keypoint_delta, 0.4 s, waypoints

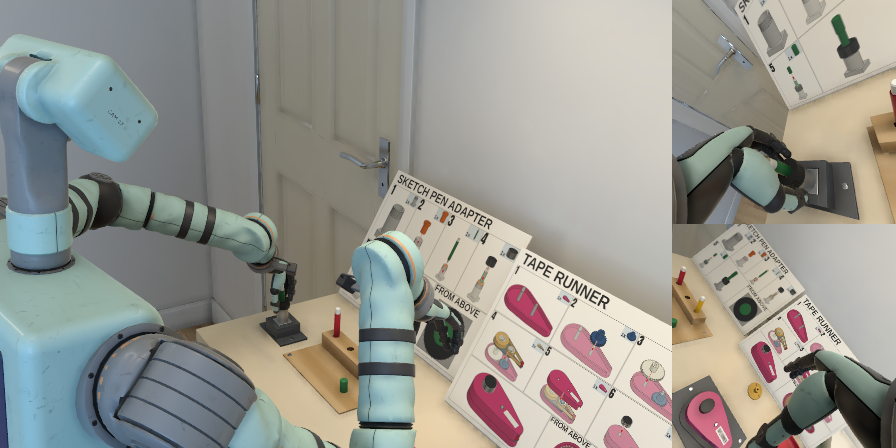R 130 626 1020, 0 100 0, 75 0 66, 81, tips 13 -10 103, 18 89 104, 3 90 105. L -105 781 1478, 0 100 -1, -32 0 -95, 41, tips 13 -13 104, 20 -66 105, 5 -67 105. Camera 851, 0 38 92, 100 0 0

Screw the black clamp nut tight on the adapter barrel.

R500500500500500500500500500t500500500 L502500500542500508454499495t500500500i500499500m500499500
